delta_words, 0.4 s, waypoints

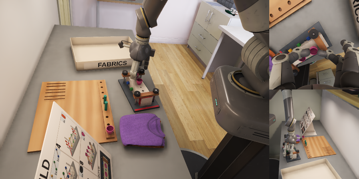R 75 507 750, -1 100 2, 27 -2 96, 20, tips 0 -24 157, 30 95 176, 0 19 158, -30 94 176. Camera 588, 9 62 78, 99 -14 0

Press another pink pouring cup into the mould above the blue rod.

R up 2 tipaway 0 close 16t500513495i500501500m500481492r500500500
